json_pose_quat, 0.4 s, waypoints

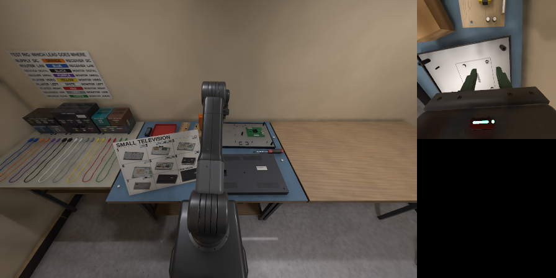R 769 -104 84, 0 0 -100, 99 -11 0, 44. Base. Head 0 45. Camera -85 0 757, 71 0 -71, 0 -100 0
{"arm": {"position": [0.769, -0.104, 0.084], "rotation": [0.002, 0.745, 0.667, 0.000], "gripper": 0.044}, "base": [0.000, 0.000, 0.000], "head": [0.001, 0.785]}

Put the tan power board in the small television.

{"arm": {"position": [0.797, 0.052, 0.062], "rotation": [-0.002, 0.767, 0.642, -0.001]}}
